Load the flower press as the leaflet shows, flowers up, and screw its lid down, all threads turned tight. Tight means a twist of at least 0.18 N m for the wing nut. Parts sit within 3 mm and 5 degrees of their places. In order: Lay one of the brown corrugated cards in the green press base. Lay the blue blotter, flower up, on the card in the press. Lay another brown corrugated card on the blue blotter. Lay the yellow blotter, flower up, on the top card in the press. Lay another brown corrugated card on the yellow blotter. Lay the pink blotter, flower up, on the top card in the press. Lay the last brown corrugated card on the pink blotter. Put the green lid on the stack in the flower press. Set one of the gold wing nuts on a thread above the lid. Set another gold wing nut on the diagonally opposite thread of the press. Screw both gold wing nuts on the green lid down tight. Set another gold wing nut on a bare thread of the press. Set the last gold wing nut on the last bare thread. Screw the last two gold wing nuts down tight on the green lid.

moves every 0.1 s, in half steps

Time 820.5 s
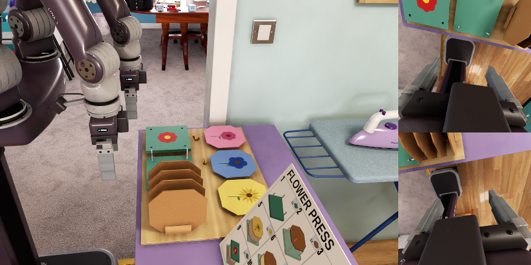C533 R454620399499600500515500401094e418504411 L454626473499600500516500401094e416513492

R498498502 L498498502
B496497498
B485491494
B471484490
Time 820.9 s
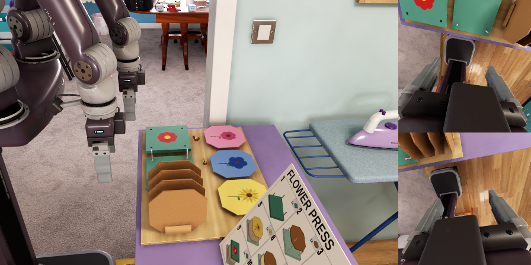C533 R451620396498600500514500401094e416504408 L452627470499600500515500401094e414513490

L487496493 B460478486
B456475485
B460477486
B470483489
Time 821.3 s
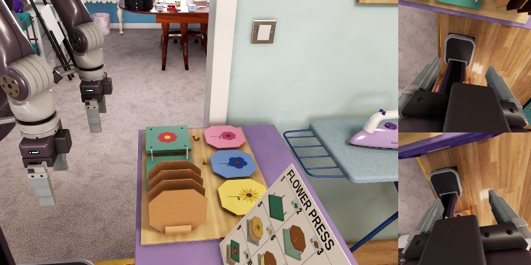C533 R429619378500600501510501401094e397504394 L432625451500600501510501401094e399513475

B484491494
hold
hold
hold
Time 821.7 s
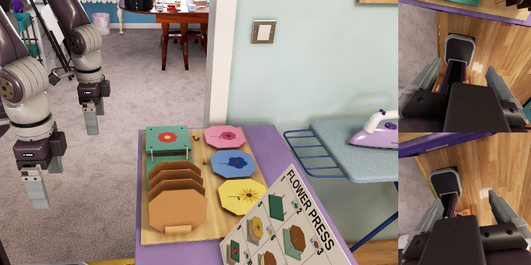C533 R429620378499600500510500400094e393504391 L433626452499600500510500400094e396514472

hold
hold
hold
hold
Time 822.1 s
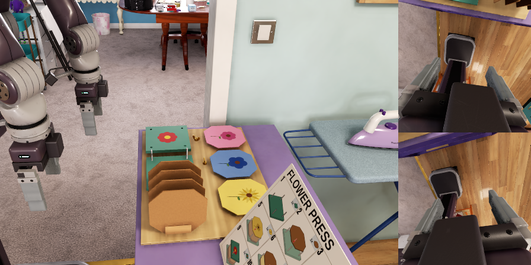C533 R428620376499600501509501400094e393504391 L432626450500600501510501400094e396513472

hold
hold
hold
R496504500 L496504500
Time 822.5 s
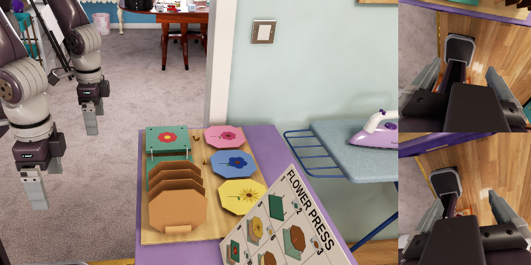C533 R429620377499600500509500400094e393504391 L433626451499600500510500400094e396514472

R496516500e500518500 L496516500e500518500
R496532502e498534500 L498532500e498534500
R498544502e502544500 L498544502e500544500
R500548502e506546498 L498548502e504546498
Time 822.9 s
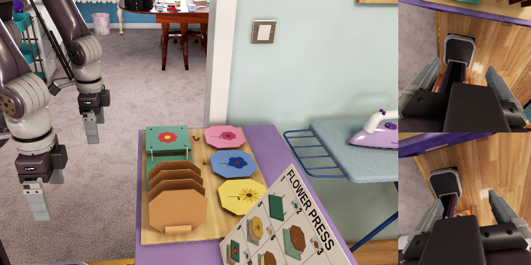C533 R428628377499600500509501400094e394510391 L432634451499600500510500400094e396520472

R498548502e506546498 L498550502e504546498
R498542502e502542500 L498542502e502542500
R496536502e498540500 L496536502e498540502
R498534502e496538500 L496534502e498538502
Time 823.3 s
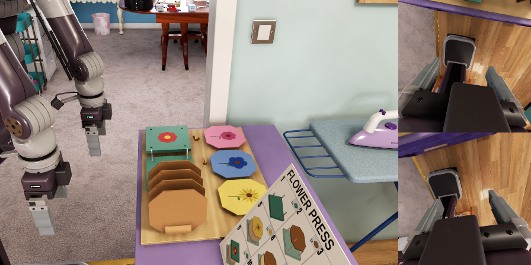C533 R428637377499600501510501400094e395520390 L432644451499600500510500400094e397530472

R498530502e492538503 L498530502e496536502
R498518500e490526503 L498518502e494526504
hold
R496498502
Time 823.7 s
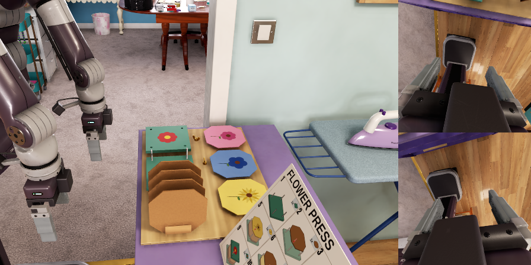C533 R429641377499600500509501400094e393525391 L432647451499600500510500400094e396535472

hold
hold
R500500504500500498460 L500500502500502498460
R507500514497498492460 L510500505498508494460
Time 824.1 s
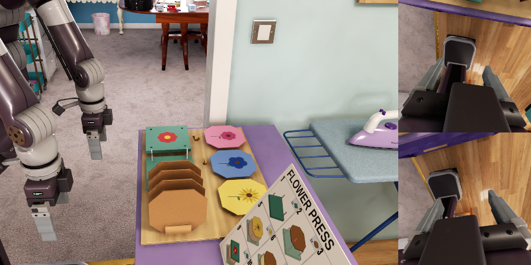C533 R429641377500600500510500400077e393525391 L433647451500600500508500400065e396535472

R512500521495498484460 L519500509495512490460
R507500518495498488460 L513500509495510492472
Re486508507 Le502500504
L500500502500500498500
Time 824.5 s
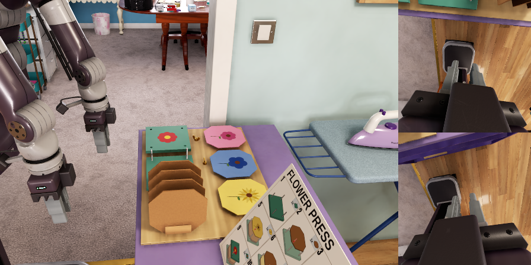C533 R431641380507600497511497401022e391525393 L436648452504600498503497400026e396534473

R498498502 L500500500500500498491
R513500515497500486500 L516498505497512490500
R529506536492500469500 L539502513494526478500
R529508544491498465500 L543504517494528474500
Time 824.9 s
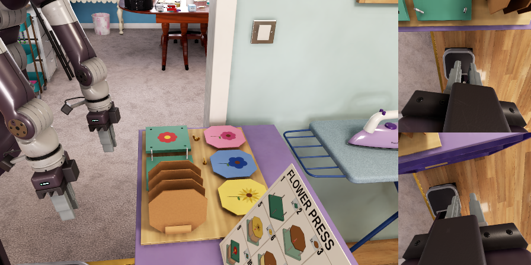C533 R435643384520598494510492401022e389526396 L441648453514599494490495401017e396535475

R525506538496496470500 L535502515494524478500
R523506534498494476500 L529502510497520482500
R523506540502492476500e497514512 L527502508499518482500
R525512536498492470500e543502509 L533504512500520478500e507508508
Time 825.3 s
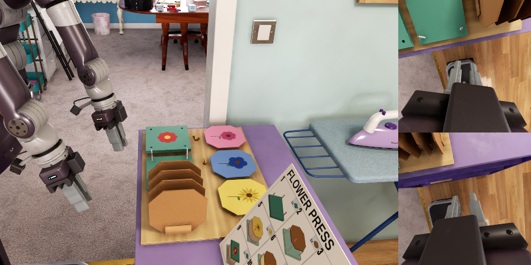C533 R440644392539592495513489401022e386528399 L448649455527596489474496403017e398535477

R533518540495492462500e565512513 L547506515502526472500
R544522551499490456500e558540520 L555508518504532466500e507512508
R546522559502490452500 L558508520507534463500
R545522565506488451500 L558508522511532461500
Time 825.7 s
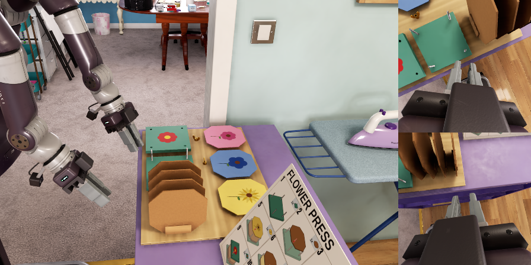C533 R450649402567575497515483402022e400535403 L460651459546587484453508412017e401539479

R543524573510482451500 L556508522513530461500
R542526575515480453500 L553508518515528461500
R542528575517484453500 L555510518517528461500
R537530573519490453500 L555512518521526462500
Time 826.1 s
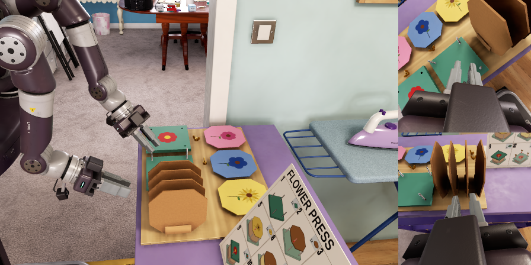C533 R460655418587547512520487403022e414556411 L473654463565574481441533427017e407546481

R531532568521496454500 L556512520525522464500
R519534563521500454500 L560512520530516470500
R502534558521504454500 L568514521536512477500
R492530549519506460500 L570516523541512487500
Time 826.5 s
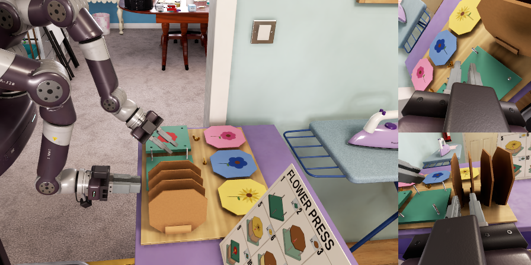C533 R464663431598514515516496401022e418584425 L487657467576564489441560446017e415556481

R489526539516506467500 L572518523546512499500
R490518525509504479500 L572518523547512507500
R493508511503502492500e477526508 L572518521545516513500
L565522517541518513500
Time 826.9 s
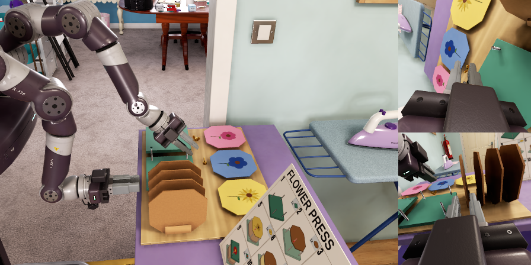C533 R462665435599500513513500401022e413598433 L503662473572570503433570476017e422563480

L561528514535516511500
R498500500500500500500 L549538510523512510500
L537546507510506505500
L525548506504500502500
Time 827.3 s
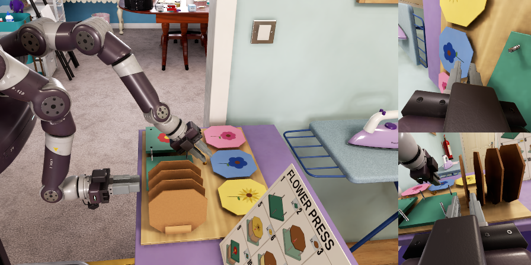C533 R463666435599500513513500401022e412598433 L513671475567573508427568491017e430573479

L516540505500498500500
L510526501
hold
hold
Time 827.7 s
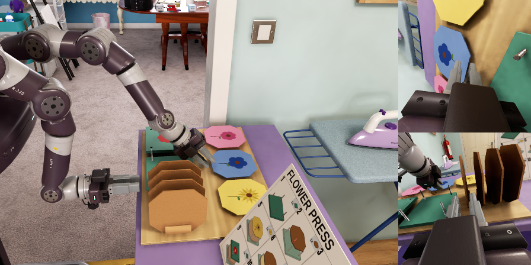C533 R462666435599500513513500401022e412598433 L515676476567574509427568491017e432580480

hold
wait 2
R496498498 L496496498
hold
hold
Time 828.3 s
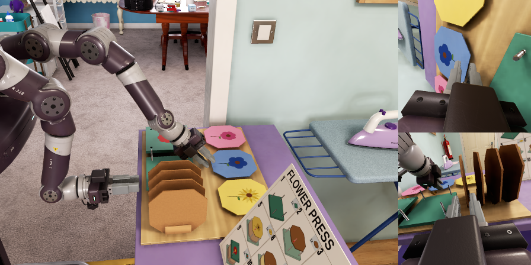C533 R462666435599500513513500401022e412598433 L515676475567573509427568491017e432580479

hold
L500506502
R500498500 L502512502
R510498501 L506518500500498498500
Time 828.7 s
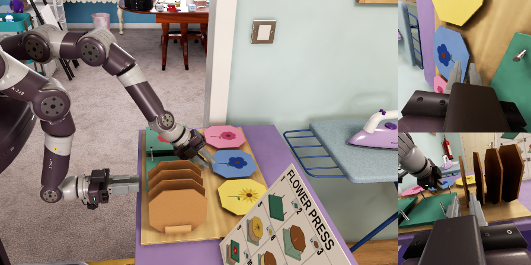C533 R462666435599500513513500401022e412598433 L515677476567573509427568491017e432582479

R520496501 L508520499
R528496500 L510516501
R534498502 L510508501
R528498502 L510502501
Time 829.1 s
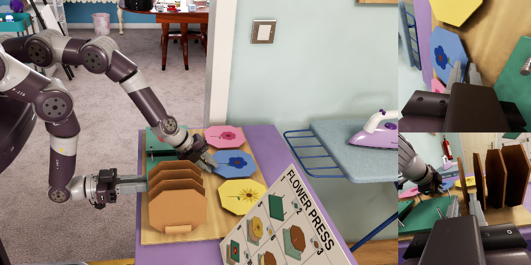C533 R469666435599500513513500401022e415597431 L518681476568573509428568490017e433587479

R518496503 L508498501
R508498501
R502498500
hold
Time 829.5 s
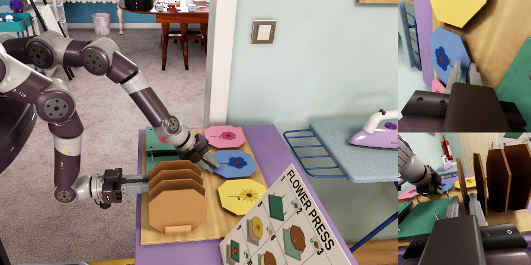C533 R471665436599500513513500401022e416597430 L519681476568573509428568490017e433588480

R498498500500500500478 L498498500500500500483
hold
hold
hold
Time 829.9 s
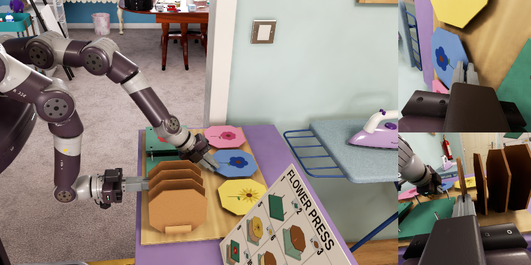C533 R471665436599500513513500401003e416597430 L519681476568573509428568490008e433588480

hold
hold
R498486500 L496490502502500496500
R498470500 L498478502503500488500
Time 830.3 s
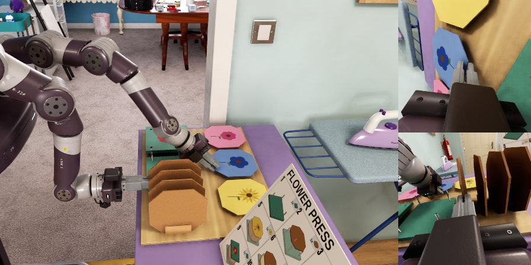C533 R471664436599500513513500401003e416596430 L519680476569572510429570490008e433587479

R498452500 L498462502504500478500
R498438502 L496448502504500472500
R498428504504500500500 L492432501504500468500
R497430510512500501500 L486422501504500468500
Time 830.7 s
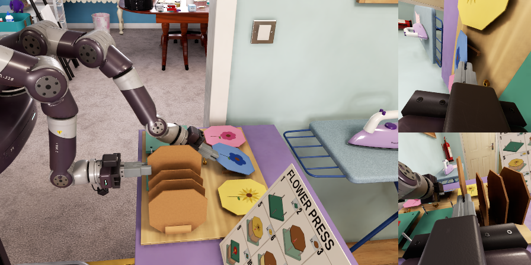C533 R471651436599501513513502401003e414583429 L519668476584554512447584493003e431582478

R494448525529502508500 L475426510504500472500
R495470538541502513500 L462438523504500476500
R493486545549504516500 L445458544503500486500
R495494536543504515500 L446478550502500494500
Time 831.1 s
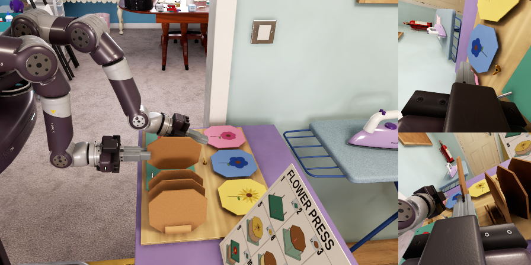C533 R470645444599507512509534406003e408573434 L509657482590541512459591495000e427572480

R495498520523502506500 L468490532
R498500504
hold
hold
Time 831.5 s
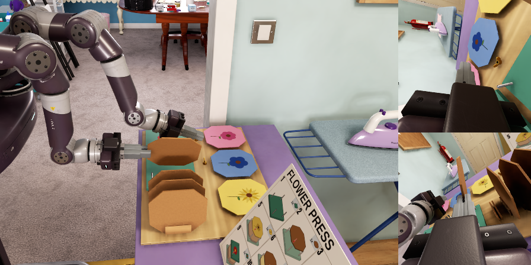C533 R470645445599508512508539408003e407572435 L507656484591541512460591495000e426570482

hold
L498500500500500500510
L504510494498500506508
L509524487497500516500
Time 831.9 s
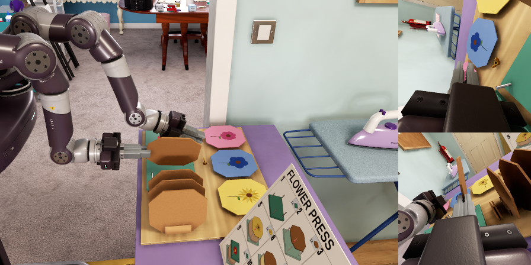C533 R470645445599508512508539408003e407572435 L508658483589544512457590494006e426570482

L516542479498502526500
L522554472496502532511
L522558470496500534500
L520554470496502534500
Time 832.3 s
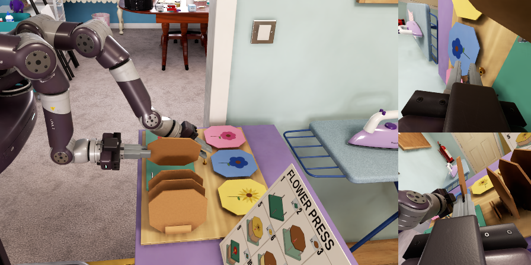C533 R470645445599508512508539408003e407572435 L513670478576564510437577493017e429575480

L516544475496502528500
L511530481495502518500
L503514490497502510500
hold
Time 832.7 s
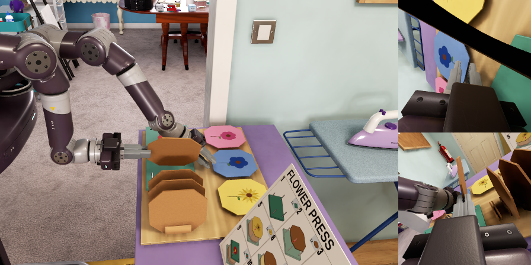C533 R470645445599508512508539408003e407572435 L516676475568573508427568492017e432581479

hold
L498498500
hold
hold
L498504502
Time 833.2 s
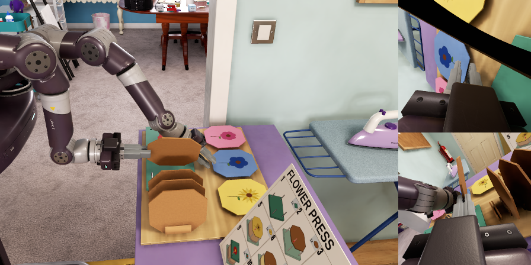C533 R470645445599508512508539408003e407572435 L516676475568573508427568492017e432581479

L500512506
L505518508
L507520508
L509514507
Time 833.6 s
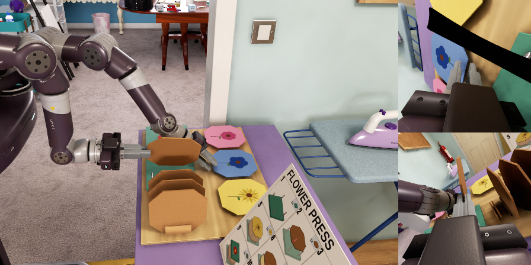C533 R470645445599508512508539408003e407572435 L517680476568573508427568492017e433585480

L510508505
L510502503
L508498501
hold
